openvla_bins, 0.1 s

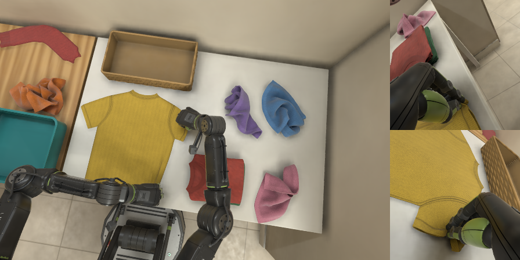R -36 -18 900, 0 19 98, -86 -51 10, 0, tips 16 45 125, 22 55 127, 3 50 125, -13 47 121, -28 49 109. L -163 263 848, 1 19 98, -99 -15 4, 0, tips 13 -45 123, 22 -50 126, 4 -51 125, -13 -48 122, -28 -49 109. Base. Camera 897, 0 -19 -98

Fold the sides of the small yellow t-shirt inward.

128 128 128 128 128 128 0 128 128 128 128 128 128 128 128 128 128 128 128 128 128 128 128 128 128 128 128 128 0 128 128 128 128 128 128 128 128 128 128 128 128 128 128 128 128 128 128
